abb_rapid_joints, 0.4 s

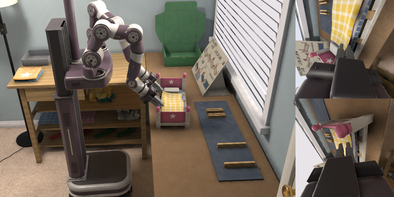R joints 6 24 62 106 0 -58 90, 422 -227 880, 71 -8 -70, -69 7 -72, 11. L joints -43 8 95 53 -124 29 67, 440 -49 878, 70 -12 -71, -70 5 -71, 11. Torso joints 763. Base. Camera 237 -1857 1876, 6 86 -50, 100 -8 -2
T_ROB_R: MoveAbsJ [5.8,23.7,61.9,106.2,0.3,-57.7,89.8], vmax, fine, tool0;
T_ROB_R: g_MoveTo 11.0;
T_ROB_L: MoveAbsJ [-43.4,8.3,95.4,53.2,-124.1,28.5,66.8], vmax, fine, tool0;
T_ROB_L: g_MoveTo 11.0;
Set_torso [762.9];
Set_base [0.0,0.0,0.0];

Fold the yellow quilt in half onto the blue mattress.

T_ROB_R: MoveAbsJ [5.7,21.7,62.3,108.6,0.4,-58.3,89.8], vmax, fine, tool0;
T_ROB_L: MoveAbsJ [-44.4,4.9,96.0,56.2,-123.0,28.9,66.6], vmax, fine, tool0;
Set_base [-0.2,0.0,0.0];
